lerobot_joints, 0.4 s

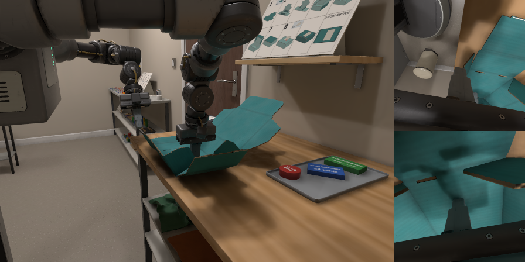R joints 94 14 -114 102 -58 -1 89, 489 -76 16, 2 14 -99, -100 5 -1, 0. L joints 87 51 -95 137 -60 -5 80, 376 182 87, 2 -44 -90, 100 -3 4, 0. Torso joints 690. Base. Camera 201 -706 297, 41 87 -26, 91 -43 0
{"right_j1.pos": 94.3, "right_j2.pos": 14.5, "right_j3.pos": -114.4, "right_j4.pos": 101.6, "right_j5.pos": -58.2, "right_j6.pos": -0.7, "right_j7.pos": 88.7, "right_grip.pos": 0, "left_j1.pos": 87.2, "left_j2.pos": 51.3, "left_j3.pos": -95.0, "left_j4.pos": 136.6, "left_j5.pos": -60.2, "left_j6.pos": -4.6, "left_j7.pos": 80.1, "left_grip.pos": 0, "t1.pos": 690.4, "forward.pos": 0.0, "left.pos": 0.0, "turn_left.pos": 0.0}

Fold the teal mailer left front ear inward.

{"right_j1.pos": 93.3, "right_j2.pos": 14.4, "right_j3.pos": -114.8, "right_j4.pos": 100.9, "right_j5.pos": -57.5, "right_j6.pos": -1.0, "right_j7.pos": 87.8, "right_grip.pos": 0, "left_j1.pos": 78.5, "left_j2.pos": 47.5, "left_j3.pos": -96.3, "left_j4.pos": 128.3, "left_j5.pos": -56.4, "left_j6.pos": -8.0, "left_j7.pos": 72.6, "left_grip.pos": 0, "t1.pos": 689.9, "forward.pos": 0.1, "left.pos": 0.0, "turn_left.pos": 0.0}
